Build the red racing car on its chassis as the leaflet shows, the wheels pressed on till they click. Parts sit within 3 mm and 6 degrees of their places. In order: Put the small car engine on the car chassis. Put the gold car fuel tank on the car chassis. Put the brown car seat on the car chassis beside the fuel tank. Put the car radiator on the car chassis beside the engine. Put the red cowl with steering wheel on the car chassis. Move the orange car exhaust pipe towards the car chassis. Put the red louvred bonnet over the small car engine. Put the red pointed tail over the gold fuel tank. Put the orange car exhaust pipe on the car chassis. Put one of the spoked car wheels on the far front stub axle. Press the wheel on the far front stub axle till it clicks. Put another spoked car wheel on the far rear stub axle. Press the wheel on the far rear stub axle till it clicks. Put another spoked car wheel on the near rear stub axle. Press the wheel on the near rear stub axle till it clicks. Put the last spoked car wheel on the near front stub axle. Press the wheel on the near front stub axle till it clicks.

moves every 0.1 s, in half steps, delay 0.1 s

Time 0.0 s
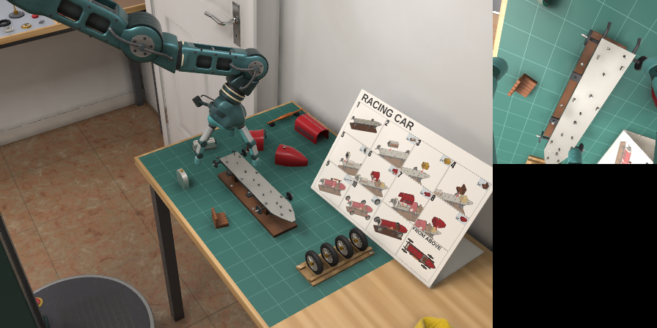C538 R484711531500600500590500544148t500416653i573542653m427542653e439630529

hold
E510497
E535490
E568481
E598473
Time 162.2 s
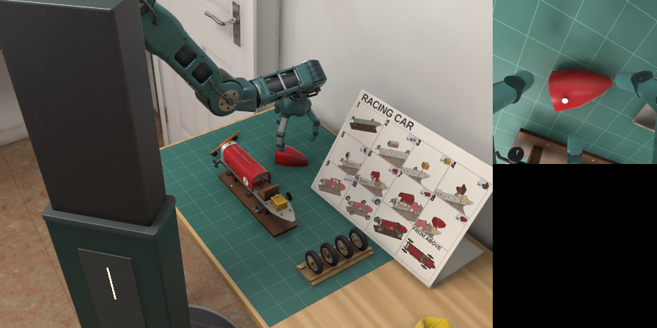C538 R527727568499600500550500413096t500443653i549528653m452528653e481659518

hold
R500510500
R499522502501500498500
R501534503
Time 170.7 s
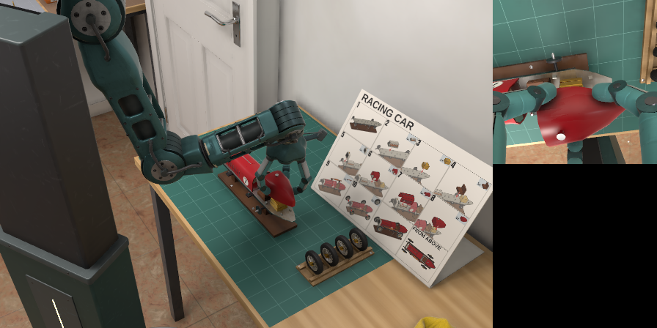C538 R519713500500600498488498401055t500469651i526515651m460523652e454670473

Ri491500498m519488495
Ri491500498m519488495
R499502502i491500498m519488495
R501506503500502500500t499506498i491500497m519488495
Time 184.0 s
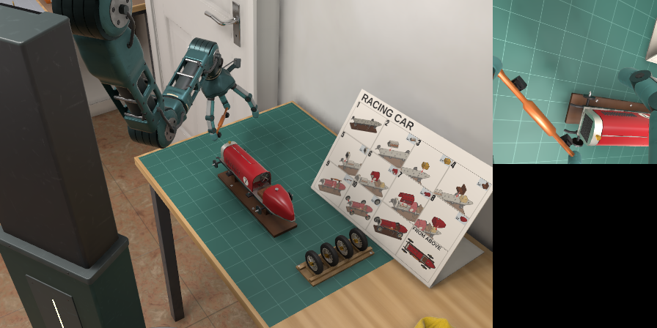C538 R487709569544590494533478408141t500412650i552530657m424544651e445668497

R492462460469432451500t499509503i504502499m510492504
R492470460468434455500t499507503i506504499m508493504
R492474458466432456500t499506502i507504498m507494503
R494476458465432458500t499505502i507504499m506495503
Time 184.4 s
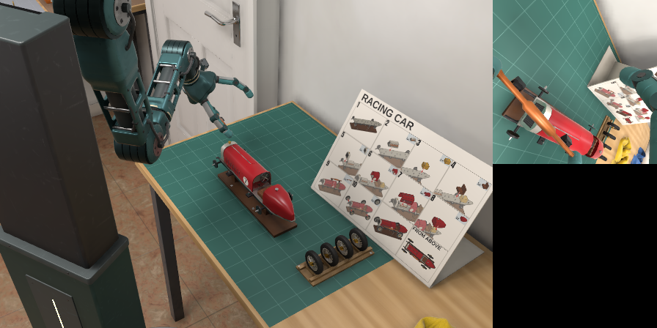C538 R486700561573568506557444440143t500411650i555532656m424544650e438671486

R494478458462430459500t499507502i503502499m507494503
R496482459461430463500t499508503i500500501m508493504
R496490459459430464500t499510504i495497501m511491505
R499498462458432466500t499512504i492495501m514489505
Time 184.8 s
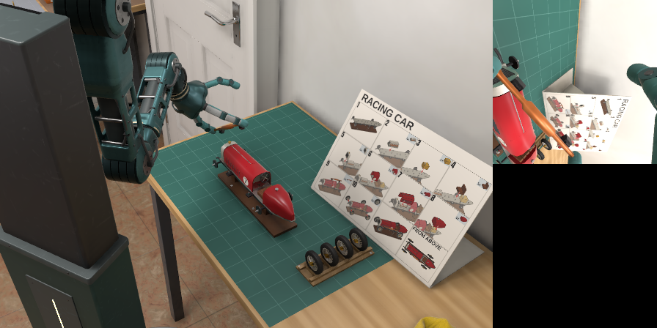C538 R485694553581549532554417490148t500411650i560535655m424544650e434673472

R502498473458430466500t499513504m514489505
R507496483459430469500t499513504m514489505
R511492491458430468500t499512504m513489505
R513492491454430471500t499510504i501501500m511490505
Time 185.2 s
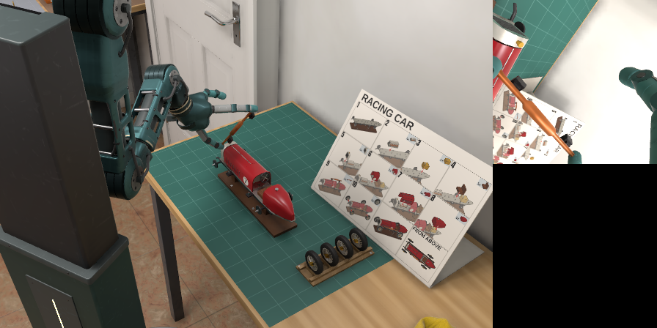C538 R485693547569544557525411538141t500412650i553531656m424544650e431672461

R512500483451430474500t499508503i505503500m509492504
R508512469446434479500t499507502i507504499m507494503
R500526454442436484500t499506502i507504499m506495503
R492534445438438489500t499508503i502501500m508493504
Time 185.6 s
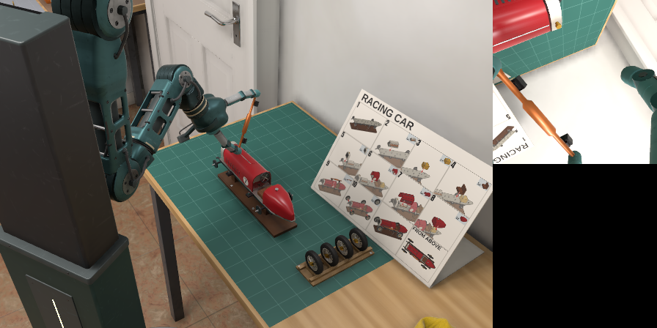C538 R487694543545556569482430569145t500411650i556533656m424544650e429672461

R484542436436438497500t499510504i498499501m510491505
R481544433435440501500t499511504i495497501m512490505
R480544435434440505500t499512504i493496501m514489505
R483540440435442507500t499512504m514489505
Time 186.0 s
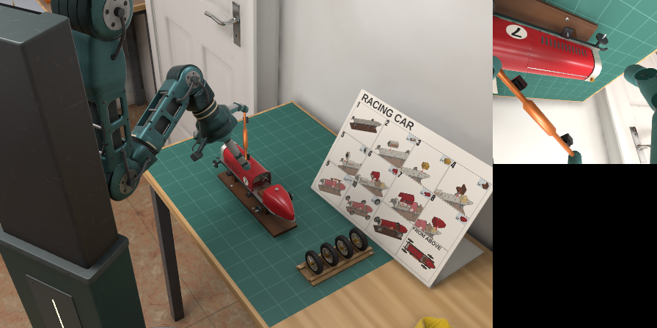C538 R484702532522580555450461577146t500411650i558533656m424544651e429672462

R487534448438444512500t499512504m514489505
R492532460444448512500t499512504m514489505
R498534472455458511500t499512504m513489505
R503538484469472507500t499511504i501501500m512490505
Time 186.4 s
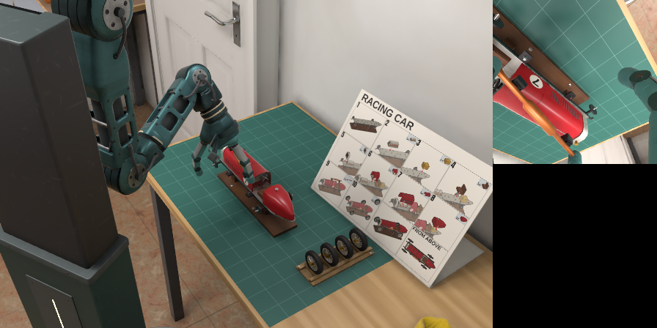C538 R480711517498599513419491557141t500411650i552530657m425544651e433673468

R506540495484486504500t499510503i503501499m511491504
R506538500t499509503i504502499m510492504
R506530502500500500500t499509503i504502499m509492504
R504518501t499508503i504502500m508493504
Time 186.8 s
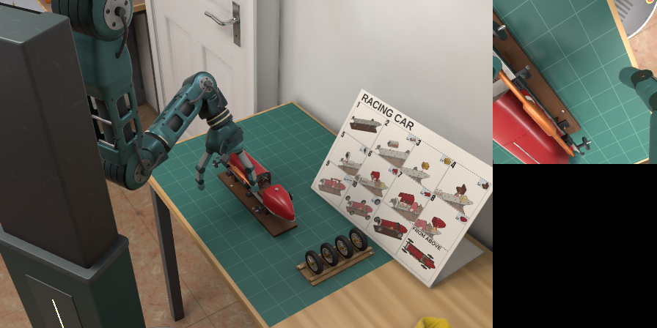C538 R481720515494600497412496547143t500411650i554531656m424544650e435673470

R501508503t499507503i504502500m507493504
Rm508493504
Rt499509503i498499500m512490505
Rt499511504i494496501m515488506
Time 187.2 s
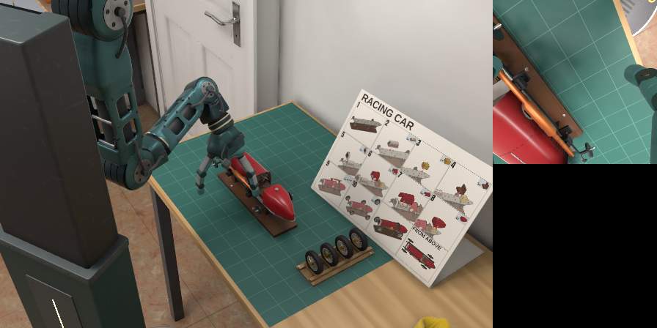C538 R482722516494600497412496547147t500411650i558534656m423544650e435673470

Rt499512504i493496501m515488506
R501500498498498499500t499512504m515488506
R501502496t499512504m514489505
R501506498t499512504m514489506
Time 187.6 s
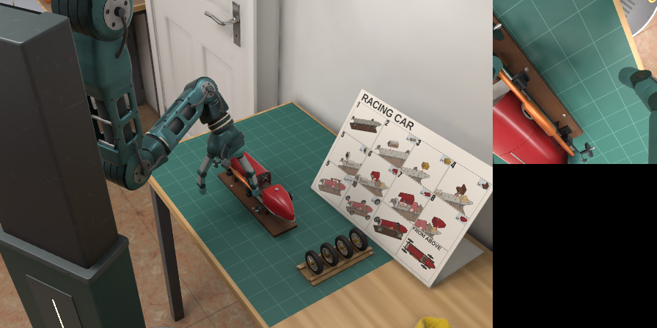C538 R482722515494600497412496547141t500412650i552530657m424544651e435673470

R501510498t499512504m514489506
R500510500t499512503m514489505
R500510500t499510503i502501499m512490505
R500508500t499508502i505503499m510492504
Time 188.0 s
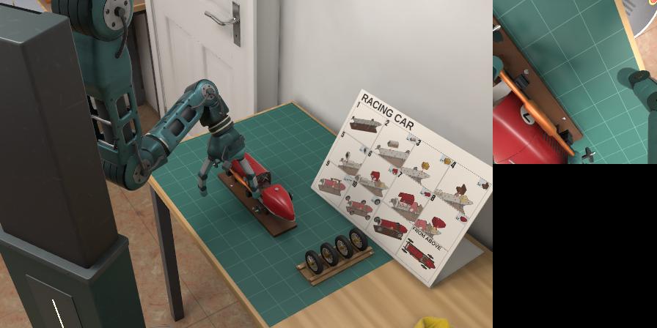C538 R482724515494600496412496546141t500412651i552530657m424544651e434673470

Rt499506502i508504498m508494503
Rt499505502i509505499m506495503
R500502500t499504501i508505498m505496502
Rm505496503
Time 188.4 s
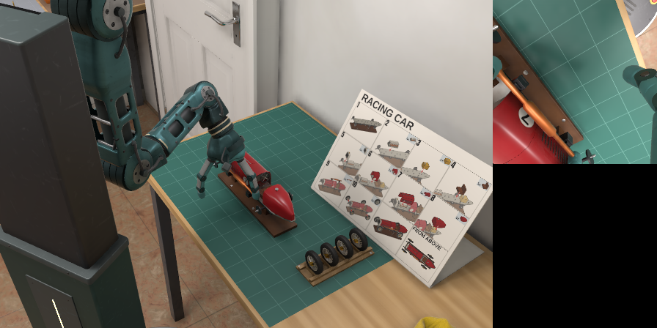C538 R482725515494600496412497547146t500411650i558534656m424544650e434673470

Rt500502501i501500499m503498501
R500500500t500500501i497498501m501500501
R500498500t500499500m500500499
Rt500499500i499499501m499501499
Rt500498500i501501501m498501499
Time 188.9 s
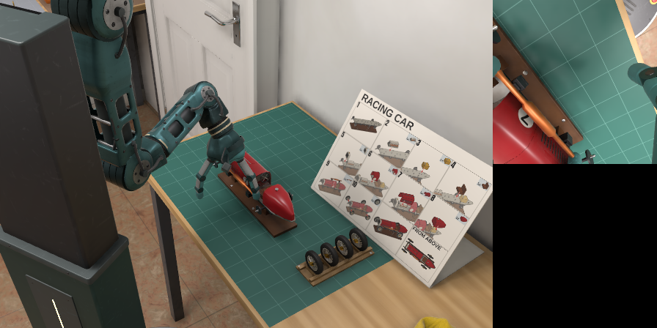C538 R482725515494600496412496546148t500410649i561535655m422545650e434673470

Rt500497499i503501500m498501498
Rt500494497i513507496m493504495
Rt500495496i518510492m492505493
Rt500497497i517510492m494504495
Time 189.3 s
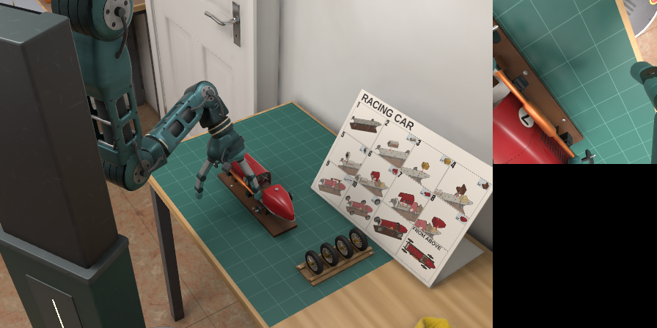C538 R482725515494600496412496546148t500405648i567539654m418547646e434673470

Rt500500499i511506494m498501499
Rt500501500m501499501
Ri503502498
hold
R498490499t500501500m502499501
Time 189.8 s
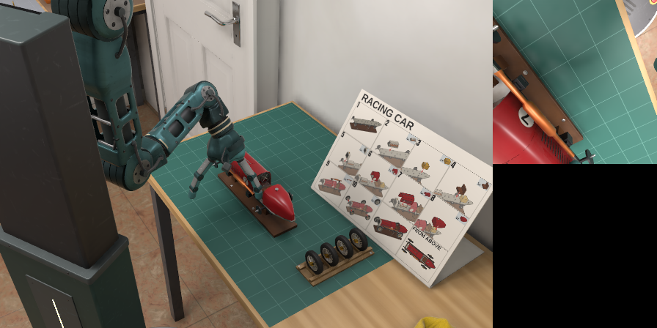C538 R482725515494600496411496546148t500404646i581547647m415549644e434673470

R497478495m502499502
R500464487m502499502
R507454477501498503500t500501501i498499501m501500501
R525454460t500506505i493496505m505497504
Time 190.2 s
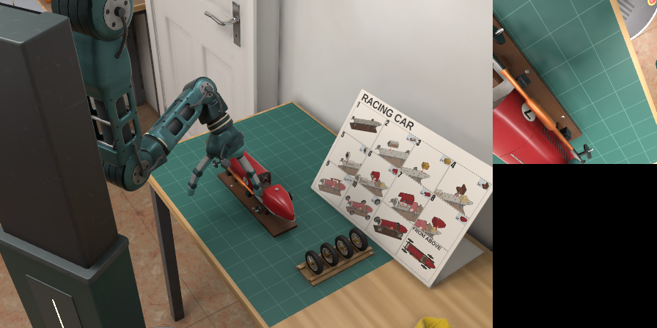C538 R482721514494600496411496546148t500405646i582547646m417548645e434673469

R545460443501496504500t500511507i489494506m510495507
R559468432501496504500t500511505i490494505m511494506
R567476426503498503500t500510503i490494503m512493504
R568484423504498501500t500507501i491495501m511493502
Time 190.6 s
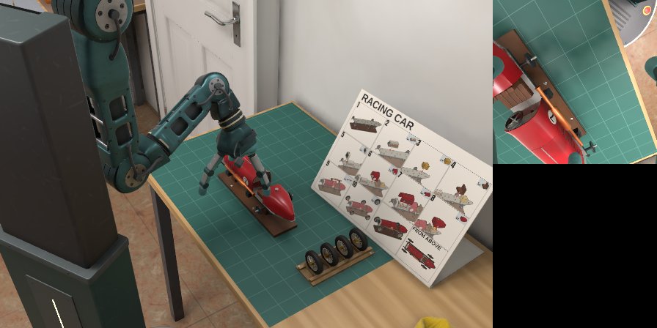C538 R490712503491600498411493544148t500414652i573542652m424544651e433673469

R569488421t500504500i489494500m510494500
R569494421501498498500t500503500i490494500m510494500
R568500423501500496500t500506500i490494500m509495500
R568508423502500494500t500510500i490494500m510494500
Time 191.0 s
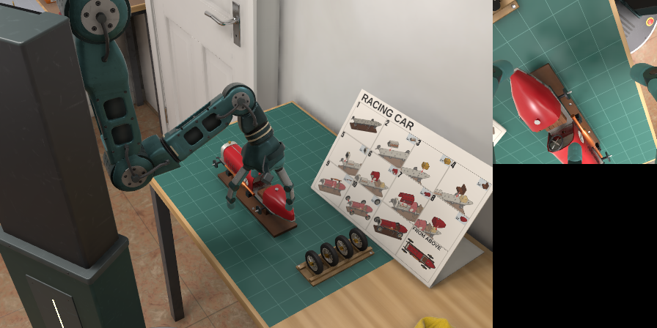C538 R504709486490599500410491543130t500422653i561535653m438536653e437673470

R568516423500502492500t500510500i490494500m510494500
R565528426499502491500t500509500i490494500m510494500
R561540431499502491500t500508500i490494500m510494500
R552552441499504491500t500508500i496498500m509495500
